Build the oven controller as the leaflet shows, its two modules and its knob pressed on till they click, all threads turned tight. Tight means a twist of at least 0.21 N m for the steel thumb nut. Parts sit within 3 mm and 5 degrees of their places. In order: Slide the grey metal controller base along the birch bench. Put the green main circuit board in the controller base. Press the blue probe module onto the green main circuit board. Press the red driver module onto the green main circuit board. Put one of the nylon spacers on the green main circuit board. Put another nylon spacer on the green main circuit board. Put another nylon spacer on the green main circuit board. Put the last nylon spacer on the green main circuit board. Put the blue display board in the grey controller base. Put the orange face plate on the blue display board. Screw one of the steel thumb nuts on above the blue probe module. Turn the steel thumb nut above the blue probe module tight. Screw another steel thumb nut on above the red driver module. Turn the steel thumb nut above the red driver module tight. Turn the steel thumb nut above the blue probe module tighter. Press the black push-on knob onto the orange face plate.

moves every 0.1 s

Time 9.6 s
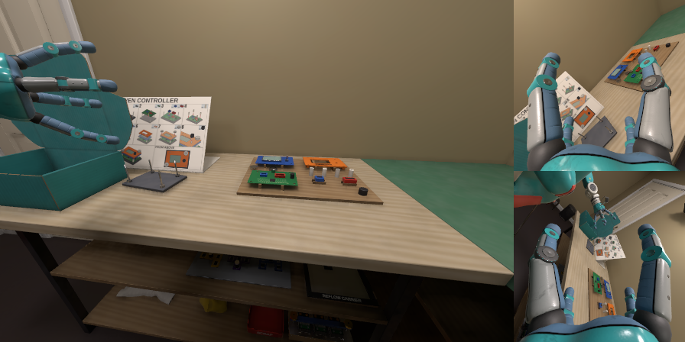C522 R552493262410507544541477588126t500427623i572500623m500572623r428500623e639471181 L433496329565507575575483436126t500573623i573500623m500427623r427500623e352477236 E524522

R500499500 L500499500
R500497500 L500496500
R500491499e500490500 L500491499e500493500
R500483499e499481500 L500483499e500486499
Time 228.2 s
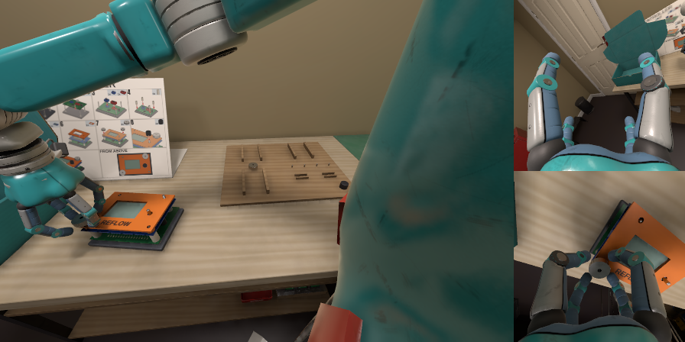C536 R417566304500600502595500470038t500475623i526500623m500526623r474500623e484490321 L387492184439507579577483561126t500573623i573500623m500427623r427500623e461472085 E445536

hold
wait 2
Rt500504500i495500500m500495500r505500500
hold
Rt500504500i495500500m500495500r505500500
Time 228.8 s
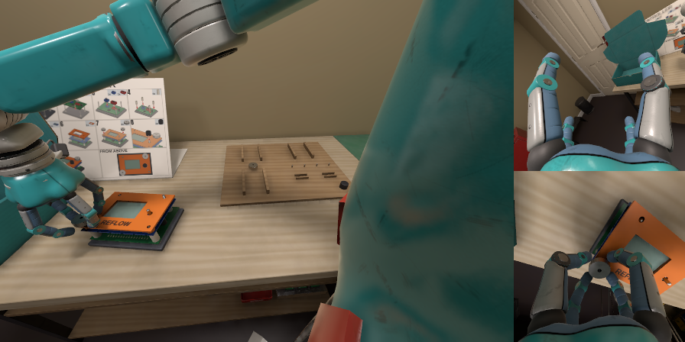C536 R417566303500600502595500470032t500477623i523500623m500523623r477500623e484490321 L387492184439507579577483561126t500573623i573500623m500427623r427500623e461472085 E445536

Rt500501500i499500500m500499500r501500500
Rt500504499i494500498m500494498r506500498
Rt500507497i488500495m500489495r511500495
Rt500506498i491500496m500491496r509500496
Rt500506498i490500496m500491497r509500497
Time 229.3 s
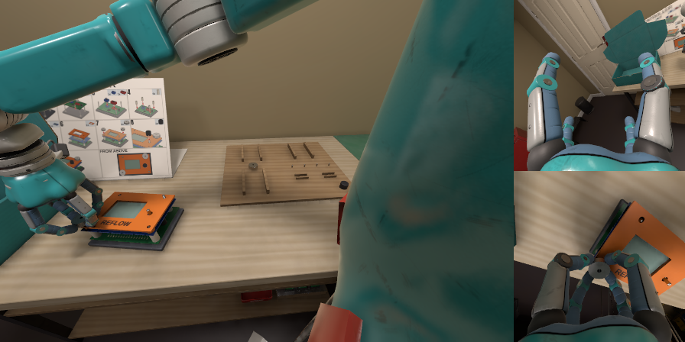C536 R417566304500600502595500470024t500481622i519500622m500518622r481500622e484490321 L387492184439507579577483561126t500573623i573500623m500427623r427500623e461472085 E445536

R500498500500506500500m500491496r509500496
R500498500500517500500t500506497
R500499500501531500500
R500499500501545500500
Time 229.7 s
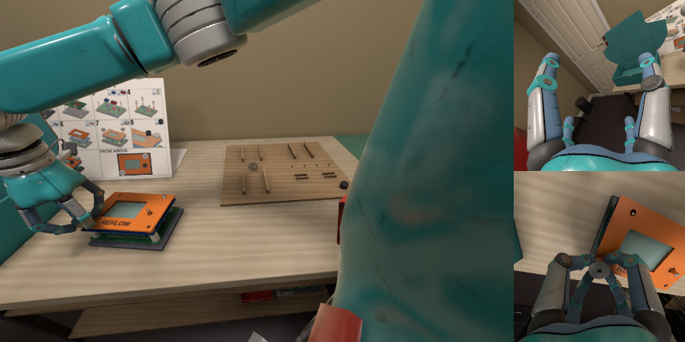C536 R417566304501600502585500447024t500481622i519500622m500518622r482500622e483491320 L387492184439507579577483561126t500573623i573500623m500427623r427500623e461472085 E445536

R500498500500553500500e499500498
R500498500500556501500
R500498500501556501500
R501498500501556500500
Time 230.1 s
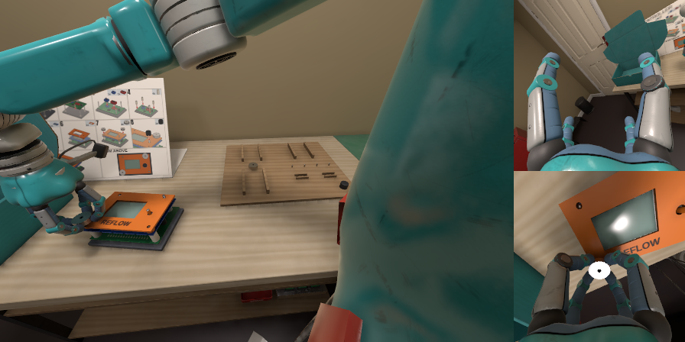C536 R417566304502600502520501402024t500481622i519500623m500518622r482500622e483492320 L387492184439507579577483561126t500573623i573500623m500427623r427500623e461472085 E445536

R501498500500556500500
R501498500500557500500e500501499
R501498500501556500500
R501498500501556500500i489500495m500490496r510500496
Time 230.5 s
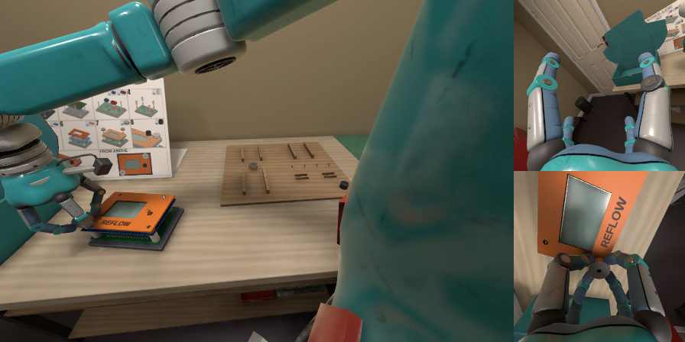C536 R417566304503600501441503419024t500481622i519500622m500518622r482500622e483493319 L387492184439507579577483561126t500573623i573500623m500427623r427500623e461472085 E445536

R501498500501556501500i490500496m500491496r509500496
R501498500501556501500t500507497i488500494m500489495r511500495
R501498500500556500500t500506498i490500496m500491496r509500496e501502500
R501498500500556500500t500507497i488500494m500489495r511500495
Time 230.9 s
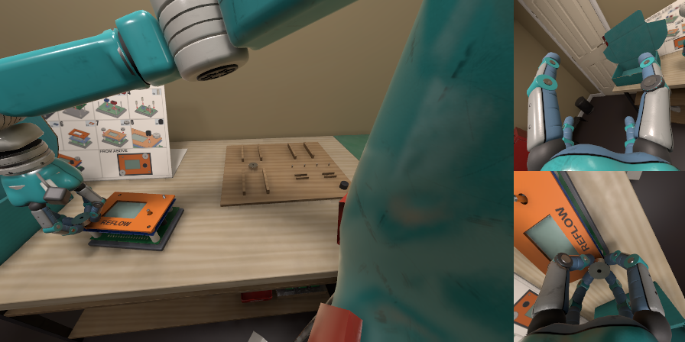C536 R417566304503600500401503489024t500481622i519500622m500518622r482500622e484495319 L387492184439507579577483561126t500573623i573500623m500427623r427500623e461472085 E445536

R501498500500556500500t500508496i487500493m500487494r513500494
R501498499500556501500i486500493
R501498499501556501500t500507497i488500495m500488495r512500495e502503502
R501498499501556500500t500506498i490500496m500490496r510500496
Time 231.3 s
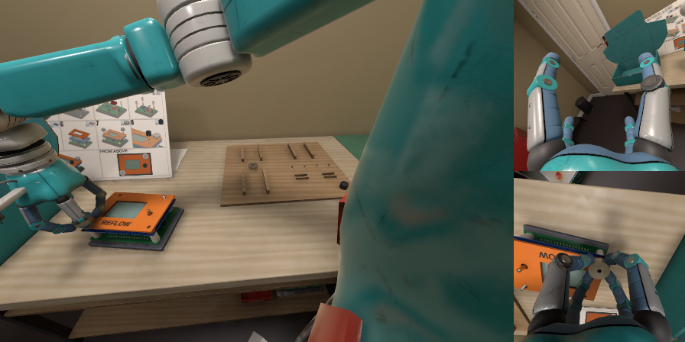C536 R417567304502600499425502566024t500482622i518500622m500518622r482500622e485497319 L387492184439507579577483561126t500573623i573500623m500427623r427500623e461472084 E445536

R500498499500556500500t500507497i488500495m500488495r512500495
R500498499500556500500t500505498i490500496m500491496r509500496
R501498499501556501500e502504501
R500498499501556501500
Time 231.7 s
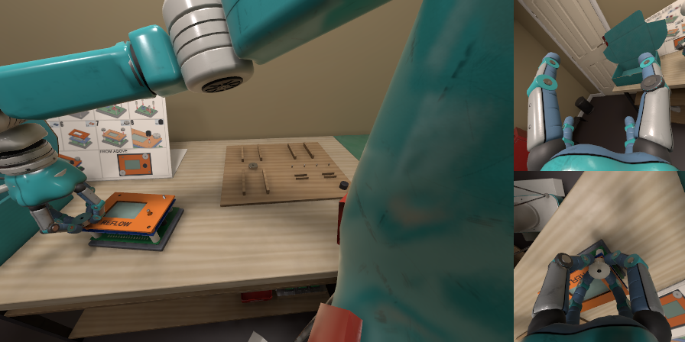C536 R417567304501600499498501600024t500481622i519500622m500518622r482500622e486499319 L387492184439507579577483561126t500573623i573500623m500427623r427500623e461472085 E445536

R500498499500556501500
R500498499500556500500
R500498499500553500500t500507497i489500495m500489495r511500495e501504498
R500498499501547501500t500506498i490500496m500491496r509500496
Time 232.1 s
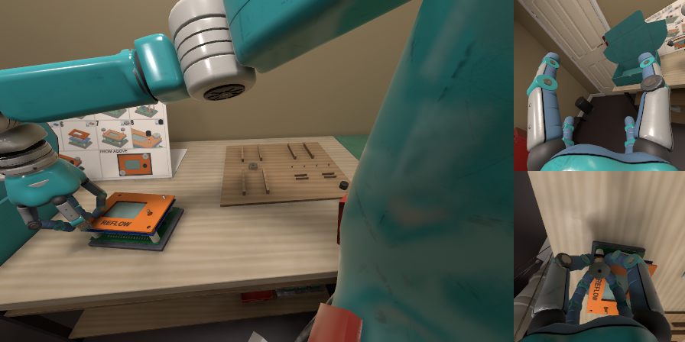C536 R417567304500600500572500570024t500481622i519500623m500518622r482500622e487501318 L387492184439507579577483561126t500573623i573500623m500427623r427500623e461472085 E445536

R500498499501534501500t500507497i488500495m500489495r511500495
R500498500500516500500t500508496i487500494m500487494r513500494
R500498500t500509495i485500492m500486493r514500493
Rt500507497i488500494m500488495r512500495
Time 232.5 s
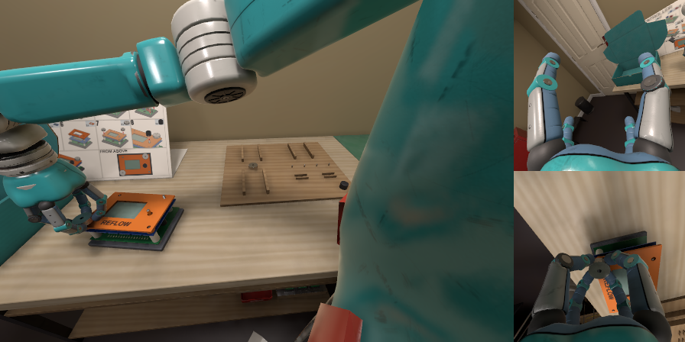C536 R417567304500600500589500545023t500482622i518500622m500518622r482500622e487502318 L387492184439507579577483561126t500573623i573500623m500427623r427500623e461472085 E445536

Rt500505498i490500496m500491496r509500496
hold
hold
R500497500
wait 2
R500497500500497500500t500503499i495500498m500495498r505500498
R499497500500491500500t500500499i500500501m500499500r501500500
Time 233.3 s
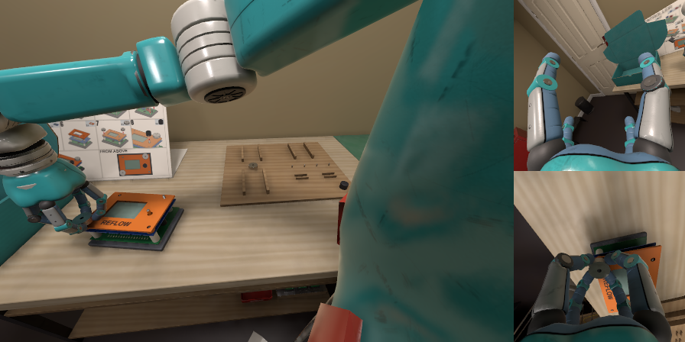C536 R417566304500600500588500548025t500481623i519500623m500519622r481500623e487502318 L387492184439507579577483561126t500573623i573500623m500427623r427500623e461472085 E445536

R499498500500479500500t500498500i502500500m500501500r499500500
R500498500500467500500t500497500i503500500m500502500r498500500
R500499500500455500500t500496500i504500499m500503499r497500499
R500499500500446500500t500497500r497500499e497492503
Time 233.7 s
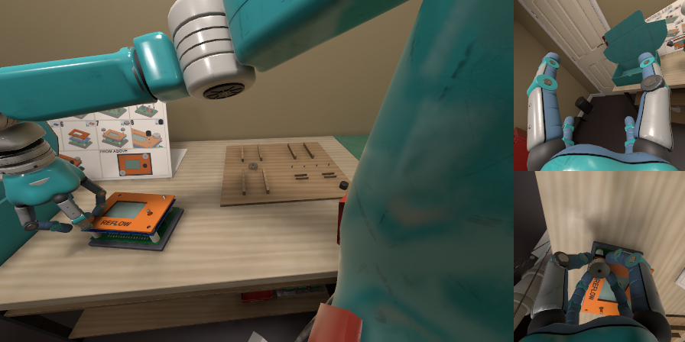C536 R417566304500600500549500587031t500478622i522500623m500522623r478500623e487501318 L387492184439507579577483561126t500573623i573500623m500427623r427500623e461472085 E445536

R500499500499441499500i503500500m500502499
R501499500499441499500m500501500r498500500
R501500499499441500500t500499500i502500500m500501500
R501499500500440500500t500498501m500502501r498500501
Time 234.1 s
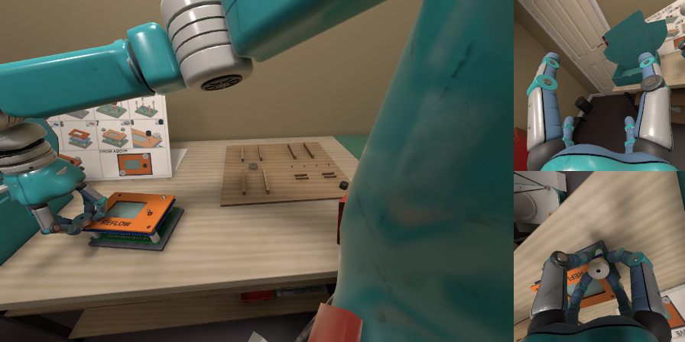C536 R417566304501600499464502593034t500476622i524500623m500524622r476500622e486498319 L387492184439507579577483561126t500573623i573500623m500427623r427500623e461472085 E445536

R500498500500441500500
R500498499500441500500i501500501e496493500
R501499499500441499500
R500499500500441499500
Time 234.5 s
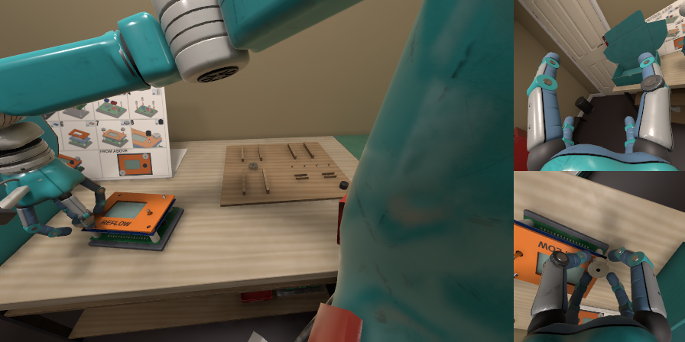C536 R417566304502600499409502542037t500475623i526500623m500525623r475500623e484495319 L387492184439507579577483561126t500573623i573500623m500427623r427500623e461472085 E445536

R500499500499441499500
R501499500499441500500m500501500
R501499500499441500500e498495501
R500498500500442500500
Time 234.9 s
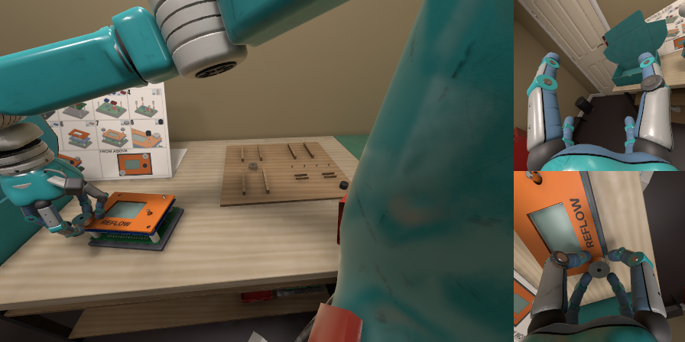C536 R417566304503600500415503448038t500475623i526500623m500526623r475500623e484494319 L387492184439507579577483561126t500573623i573500623m500427623r427500623e461472085 E445536

R500498500500441500500
R501499499500441499500
R501499499500441499500
R500499499499441500500e499495502
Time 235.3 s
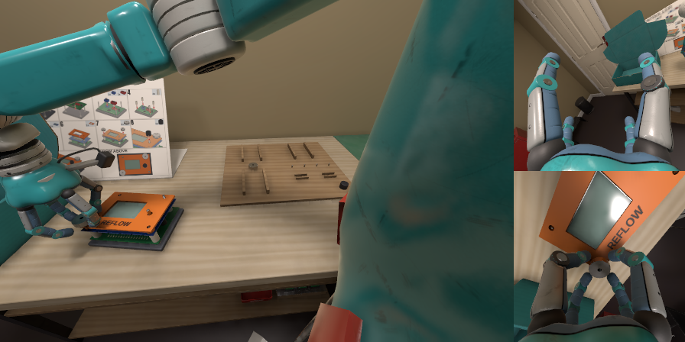C536 R417566303503600502486502401038t500475623i526500623m500526623r475500623e483493318 L387492184439507579577483561126t500573623i573500623m500427623r427500623e461472085 E445536

R500498500499441500500
R501498501500441500500
R501499500500441500500
R501499500500442499500
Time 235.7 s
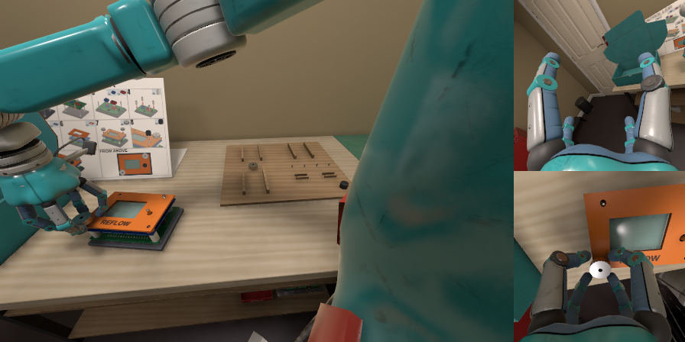C536 R417566304501600502567501425038t500475623i526500623m500526623r475500623e483491320 L387492184439507579577483561126t500573623i573500623m500427623r427500623e461472085 E445536

R501499500500447499500
R500499500499455500500e500496502
R500499499499474500500
R500498500500491500500
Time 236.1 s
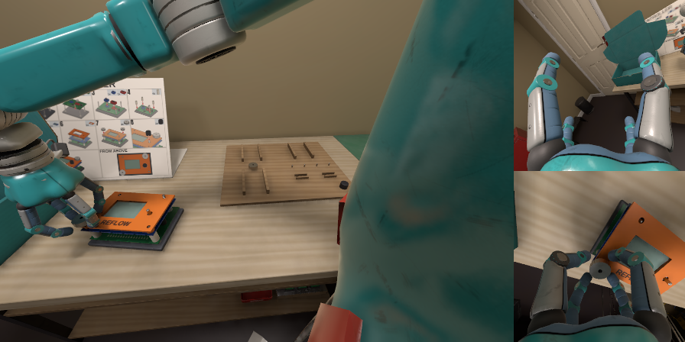C536 R417566304501600502595500469038t500475623i526500623m500526623r475500623e483490320 L387492184439507579577483561126t500573623i573500623m500427623r427500623e461472085 E445536

hold
hold
Rt500504500i495500500m500496500r504500500
Rt500505500i494500500r505500500
Rt500505500i494500500m500495500
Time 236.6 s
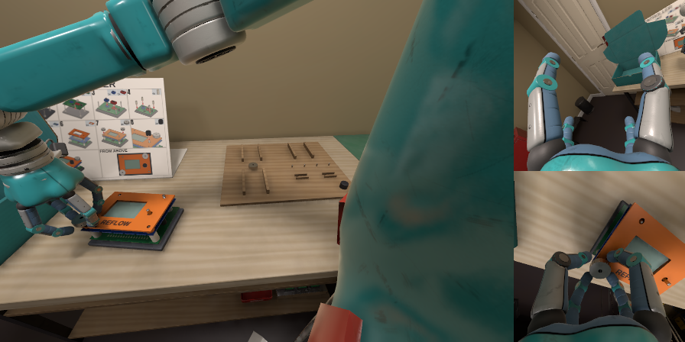C536 R417566304501600502595500469033t500478623i523500624m500524623r477500623e483490320 L387492184439507579577483561126t500573623i573500623m500427623r427500623e461472085 E445536

Rt500504500m500495500r504500500
Rt500503499i494500498m500495499r505500499
Rt500507497i489500495m500490496r510500496
R501499499500502500500t500501500i499500500m500498500r501500500
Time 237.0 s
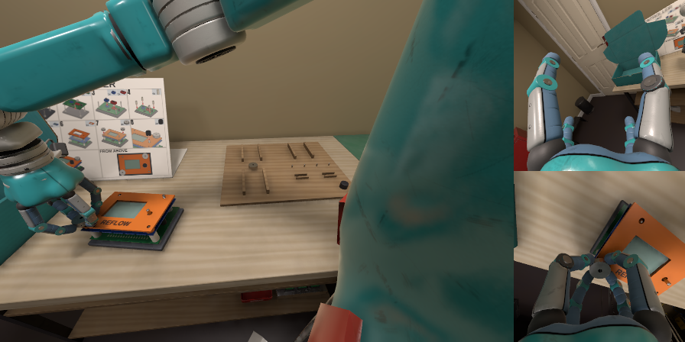C536 R417566304501600502595500469025t500482623i519500623m500520623r481500623e483490320 L387492184439507579577483561126t500573623i573500623m500427623r427500623e461472085 E445536

R500499499500511500500t500499501m500498500r501500500
R500499499500523500500
R500499499500538501500i499500499m500497499
R500499500501550501500m500496499r502500500
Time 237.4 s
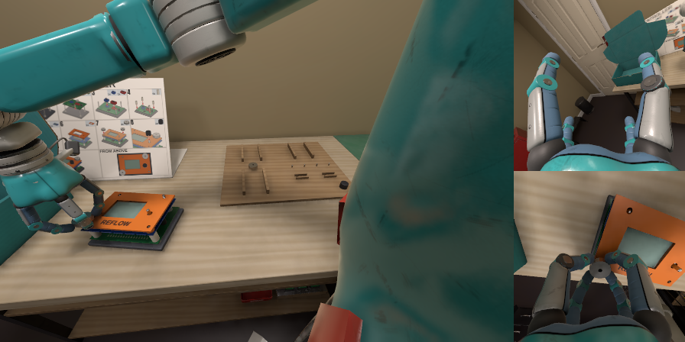C536 R417566304501600502580500440027t500481624i520500624m500521624r480500623e483491320 L387492184439507579577483561126t500573623i573500623m500427623r427500623e461472085 E445536

R500499500501555500500i498500499
R500499499500556500500e499501497
R500499500500556500500i497500499m500496499
R500499500501556500500m500496499r502500499
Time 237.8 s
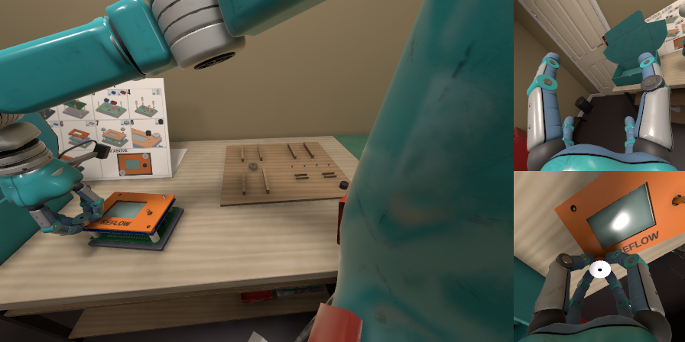C536 R417566304502600501510501401026t500480624i520500624m500520624r481500624e483492319 L387492184439507579577483561126t500573623i573500623m500427623r427500623e461472085 E445536

R500499500501556500500t500501499
R500499500501556501500i496500499m500496499
R500499500501556501500t500502499e500501500
R500499500500556500500
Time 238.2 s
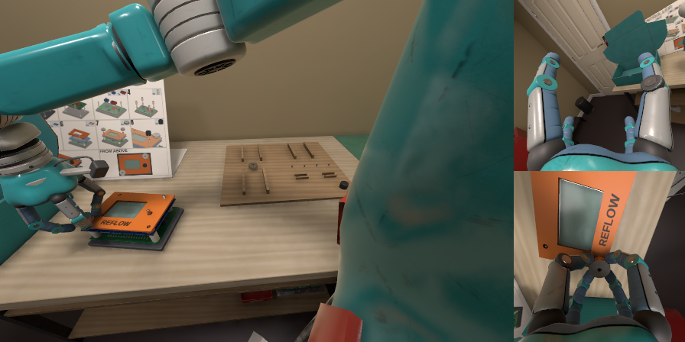C536 R417566304503600501434503425026t500480623i520500624m500519623r481500623e483493319 L387492184439507579577483561126t500573623i573500623m500427623r427500623e461472085 E445536

R500499500500557500500i496500498
R500499500501557501500i495500498
R500499500501556501500t500503499
R500498500500555500500m500496498r502500499e501502500
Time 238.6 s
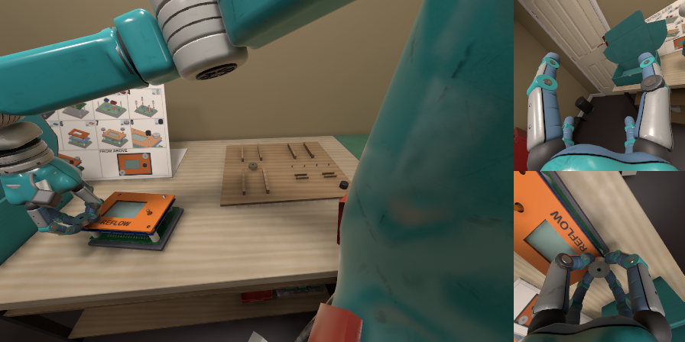C536 R417566304503600500400503499025t500480623i520500623m500519623r481500623e484495319 L387492184439507579577483561126t500573623i573500623m500427623r427500623e461472085 E445536

R500498499500556500500
R500499499501556501500t500504499i495500498
R500499499501556501500
R500498500500556500500m500497499r503500499e502503501
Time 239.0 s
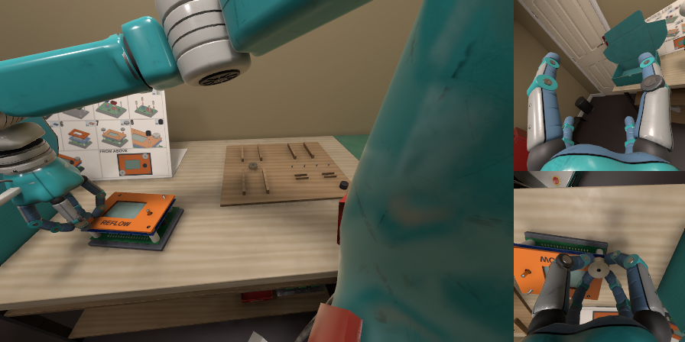C536 R417566304502600499432502573025t500480624i519500623m500519623r480500623e485497319 L387492184439507579577483561126t500573623i573500623m500427623r427500623e461472085 E445536

R500498500500556500500
R500499500500556501500t500504498
R500499499501556501500r504500498
R500498499501557500500t500505498m500496498e501503498
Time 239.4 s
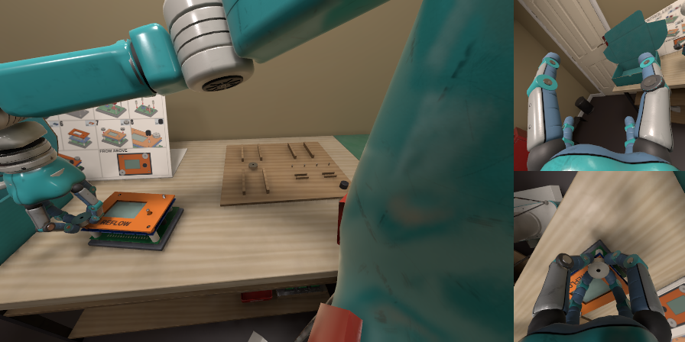C536 R417566304500600499498501600026t500480624i519500623m500519623r479500624e486499319 L387491184439507579577483561126t500573623i573500623m500427623r427500623e461472085 E445536

R500499499500556500500r506500498
R500499500500555501500i496500499
R501499500501550501500
R500499500501543500500i497500499m500495498r506500498
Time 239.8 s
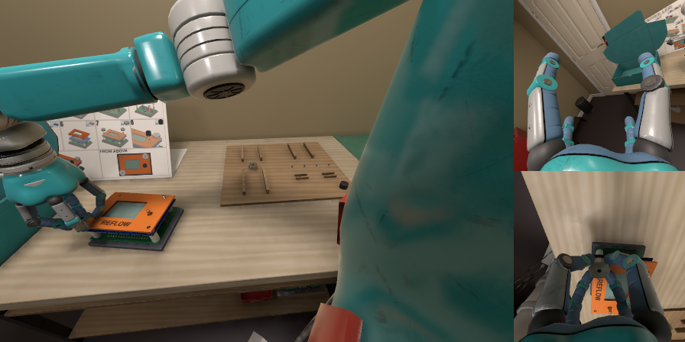C536 R417566304499600500577500564025t500482623i518500623m500520623r480500624e487501318 L387492184439507579577483561126t500573623i573500623m500427623r427500623e461472085 E445536

R500499500500526500500
Rm500493498r507500497
R501499499500502500500r508500497
hold
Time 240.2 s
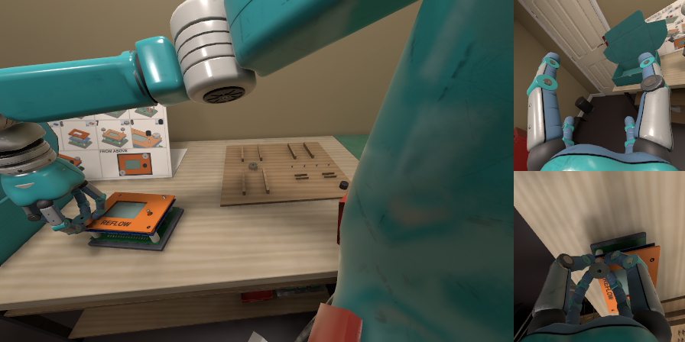C536 R417566304500600500589500545025t500482623i519500623m500521624r480500624e487502318 L387492184439507579577483561126t500573623i573500623m500427623r427500623e461472085 E445536

Rt500502499m500492497
Rt500498499i501500499m500496497r503500497
Rt500493499i505500499m500501497r499500497
Rt500492499i506500499m500502498r498500498
Rt500494500i506500500m500503499r497500499
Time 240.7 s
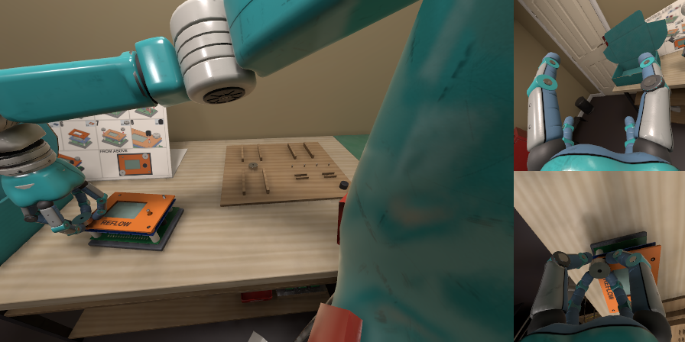C536 R417566304500600500589500545032t500476622i522500622m500522622r479500621e487502318 L387492184439507579577483561126t500573623i573500623m500427623r427500623e461472085 E445536

Rt500497501i504500501m500503500r496500501
Rm500503501r496500502
R500497500t500500501
R500491500m500502501r498500501e499494504
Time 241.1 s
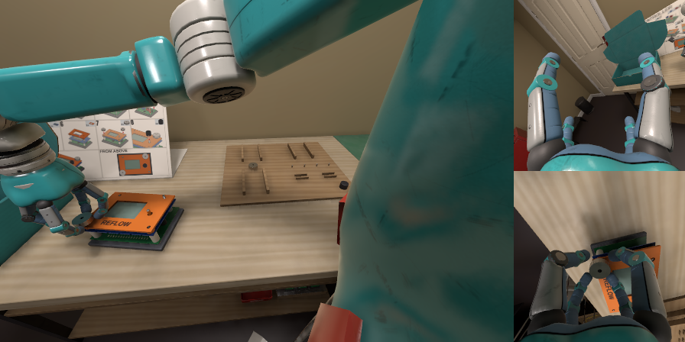C536 R417566304500600500589500545038t500473623i526500623m500525622r475500622e487502318 L387492184439507579577483561126t500573623i573500623m500427623r427500623e461472085 E445536

R502484501500499500500
R510478507501493501500
R518477513501485503500
R526482521503476507500
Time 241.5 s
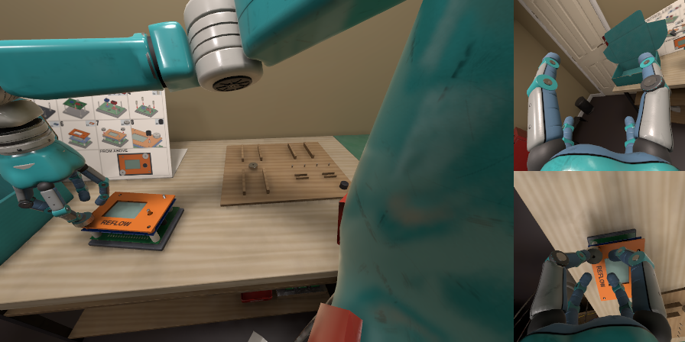C536 R420558307497600501584501554039t500474623i526500623m500526623r474500623e491499326 L387492184439507579577483561126t500573623i573500623m500427623r427500623e461472085 E445536

R532488525505471509500
R534492525507468510500
R532494522509468509500e542493534
R529496521511468507500e539489529
